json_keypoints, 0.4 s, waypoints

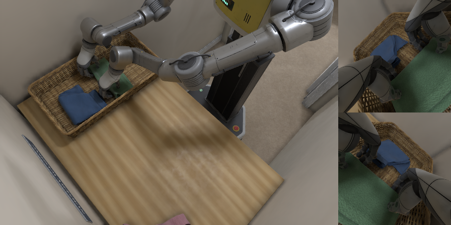R 604 -367 38, -20 -5 -98, 95 23 -21, 35, tips 14 25 134, 25 76 136, 6 76 135, -12 76 132. L 585 -219 38, -21 2 -98, -97 8 21, 35, tips 14 -25 134, 25 -76 135, 6 -76 135, -11 -77 131. Base. Camera 809 440 1089, -31 -34 -89, -80 60 6
{"right": {"points": [628.2, -360.6, 154.9, 577.6, -372.9, 43.3, 629.9, -360.2, 31.8], "thumb": [14.3, 24.9, 134.1], "index": [24.6, 76.0, 135.6], "middle": [6.3, 76.2, 135.3], "ring": [-11.7, 76.3, 131.7]}, "left": {"points": [609.6, -221.4, 155.2, 558.1, -217.1, 43.5, 611.3, -221.3, 32.1], "thumb": [14.4, -25.3, 134.0], "index": [24.7, -76.1, 135.3], "middle": [6.5, -75.9, 134.9], "ring": [-11.5, -76.5, 131.4]}, "base": [0.0, 0.0, 0.000]}

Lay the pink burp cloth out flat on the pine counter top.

{"right": {"points": [630.7, -360.8, 155.2, 580.2, -373.1, 43.7, 632.4, -360.5, 32.1], "thumb": [14.2, 25.0, 134.1], "index": [24.5, 76.3, 135.6], "middle": [6.8, 77.0, 135.5], "ring": [-11.7, 76.7, 132.0]}, "left": {"points": [612.1, -221.4, 155.5, 560.8, -217.1, 43.8, 613.5, -221.3, 32.5], "thumb": [14.2, -24.9, 134.1], "index": [24.7, -76.4, 135.3], "middle": [5.9, -76.5, 134.6], "ring": [-11.5, -76.8, 131.4]}}
